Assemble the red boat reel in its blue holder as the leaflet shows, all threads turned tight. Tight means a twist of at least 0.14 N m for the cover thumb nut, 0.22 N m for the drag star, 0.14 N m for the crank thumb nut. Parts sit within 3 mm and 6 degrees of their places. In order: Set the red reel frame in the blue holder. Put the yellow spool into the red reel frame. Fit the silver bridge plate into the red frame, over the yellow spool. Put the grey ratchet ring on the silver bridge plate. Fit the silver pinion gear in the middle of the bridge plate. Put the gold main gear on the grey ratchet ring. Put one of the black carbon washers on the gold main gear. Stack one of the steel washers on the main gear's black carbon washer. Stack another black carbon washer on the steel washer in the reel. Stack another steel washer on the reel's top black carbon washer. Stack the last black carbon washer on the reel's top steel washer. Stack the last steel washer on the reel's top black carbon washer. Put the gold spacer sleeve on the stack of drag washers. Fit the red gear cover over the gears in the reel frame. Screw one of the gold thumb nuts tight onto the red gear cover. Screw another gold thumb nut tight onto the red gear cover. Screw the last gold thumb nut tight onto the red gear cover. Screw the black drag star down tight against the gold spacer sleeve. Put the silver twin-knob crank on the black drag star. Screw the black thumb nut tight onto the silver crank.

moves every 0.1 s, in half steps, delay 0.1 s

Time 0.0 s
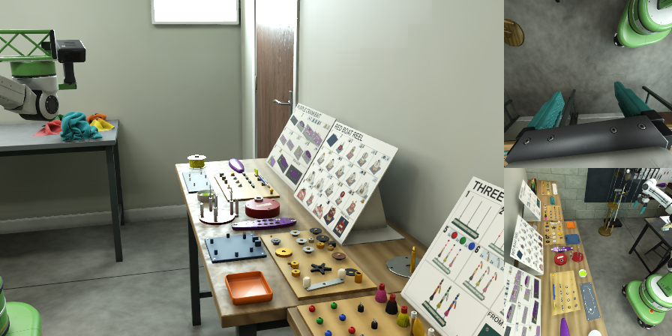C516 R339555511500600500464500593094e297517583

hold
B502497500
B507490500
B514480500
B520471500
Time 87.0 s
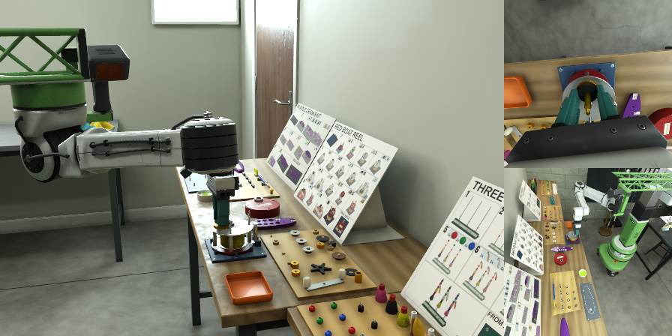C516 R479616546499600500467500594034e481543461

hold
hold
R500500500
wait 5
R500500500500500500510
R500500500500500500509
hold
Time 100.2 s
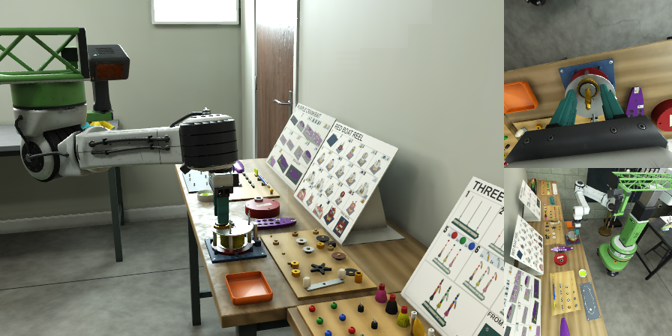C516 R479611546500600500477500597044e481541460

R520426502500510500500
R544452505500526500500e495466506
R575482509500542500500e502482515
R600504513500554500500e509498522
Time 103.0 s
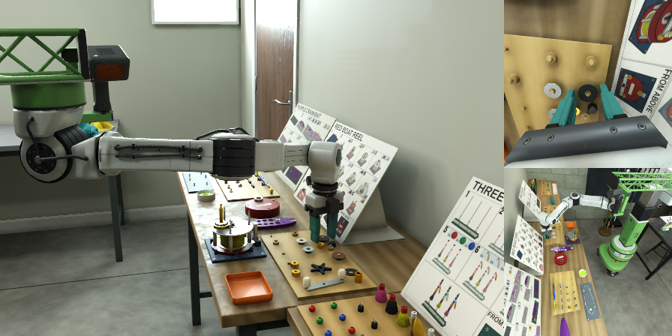C516 R548631554500600500587500549044e489556493

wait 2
R500498500500500500460
R500498500500500500460
R500498500500500500460
R500500500500500500460
hold
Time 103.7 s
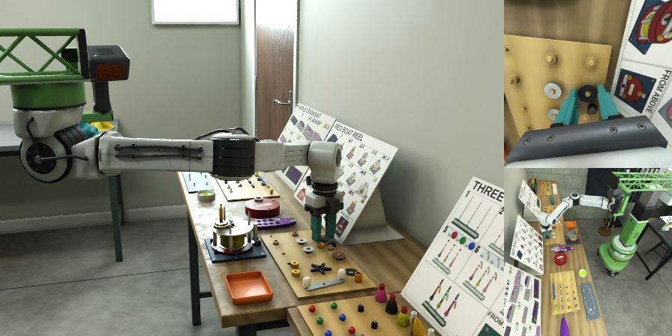C516 R548631554500600500587500549034e489556493

hold
R497488500
R497466500
R481442497500492500500
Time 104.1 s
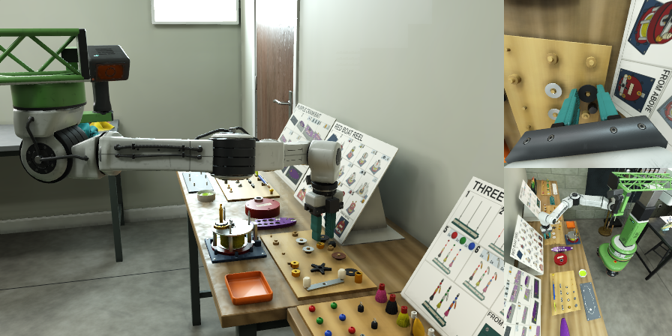C516 R548628554500600501587500549034e489555492

R457428493500478500500e495446458
R430426490500464500500e492438444
R410434488499456501500
R398444488499450501500
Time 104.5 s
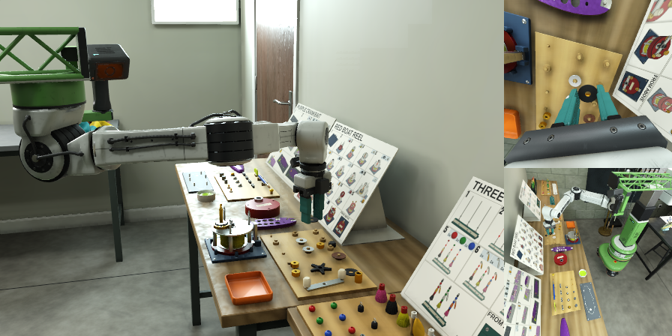C516 R535614553501600500574499567034e488544481

R393448486499446501500
R390454486499446501500e479462443
R388460487500444503500e479464451
R385464487500444503500e480470457
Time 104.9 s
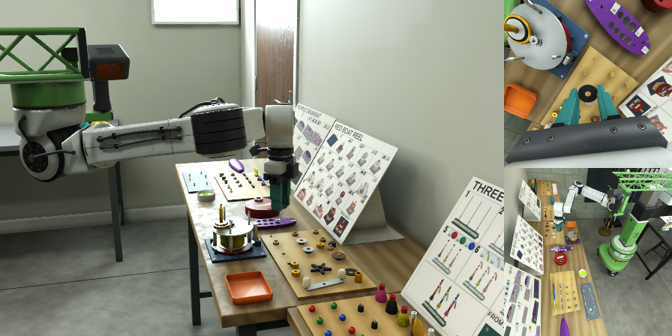C516 R513604550501600500543499590034e483536469

R385470487499442501500e481476461
R388474487499444501500e483480468
R390480486499446501500e486488471
R406490487500454503500e489494479
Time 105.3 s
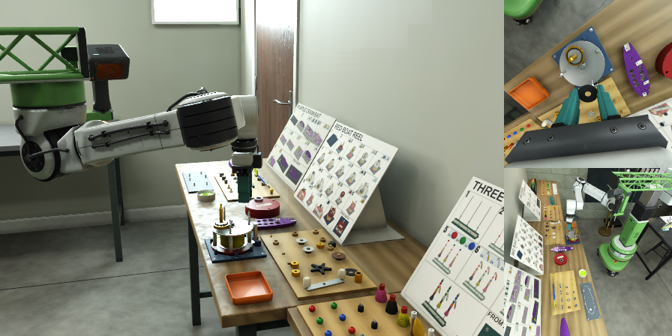C516 R492600547501600500510500600034e480533463

R429500492500464503500
R457508496500478503500
R479512500500490500500
R494510500500496500500
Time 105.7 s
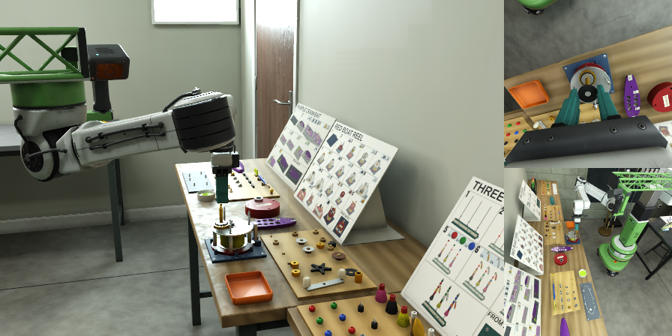C516 R479600546500600500487500599034e479533460

hold
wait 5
R499500499
hold
hold
